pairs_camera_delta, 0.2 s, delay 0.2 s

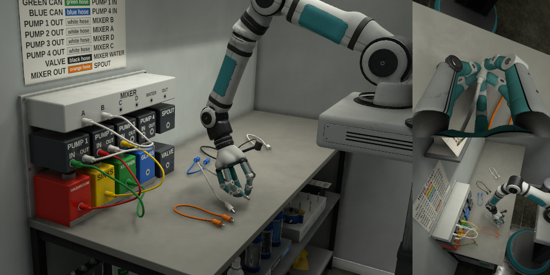R 111 170 1479, 34 93 -11, -87 27 -41, 12, tips 0 -15 143, 20 -6 145, 7 12 142, -7 11 142, -12 -5 142. Base. Camera 641, 3 -96 -29

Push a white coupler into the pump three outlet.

position x=+1 y=-57 z=-20 rotation rx=+6.3 ry=+7.8 rz=+3.2 grip=-11 thumb thumb_x=-1 thumb_y=+12 thumb_z=-7 index index_x=-18 index_y=+4 index_z=-10 middle middle_x=-8 middle_y=-14 middle_z=-10 ring ring_x=+9 ring_y=-14 ring_z=-11 little little_x=+14 little_y=+7 little_z=-10 | base forward=+0 left=+0 turn_left=+0.0
